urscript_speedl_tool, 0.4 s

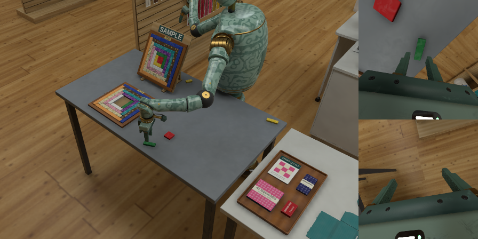R 52 1158 2435, -25 93 28, 69 -3 73, 110. L -157 1252 1255, 0 100 1, -27 1 -96, 38. Base. Camera 1313, 0 67 74, 100 0 0

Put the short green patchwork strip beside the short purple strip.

speedl(in_tool([0.000, 0.000, 0.000, 0.00, 0.00, 0.00]), a=5) # right
rq_move(0) # right
speedl(in_tool([0.005, 0.007, 0.007, -0.01, 0.00, -0.02]), a=5) # left
rq_move(166) # left
set_base([0.000, 0.000, 0.000])
